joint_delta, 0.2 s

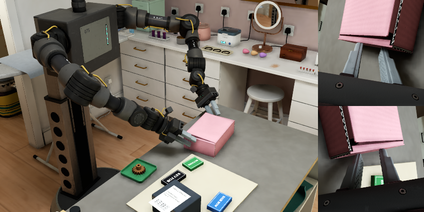R joints 85 31 -127 93 4 -29 -147, 680 -140 55, 72 42 -56, 63 -3 78, 28. L joints 84 28 -125 88 2 -22 -149, 691 107 58, 67 -49 -56, -63 3 -78, 28. Torso joints 777. Base. Camera 1177 -1274 881, -44 77 -47, 88 48 -2

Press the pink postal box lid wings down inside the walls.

R553494529494346606634500 L552490525492355599624500
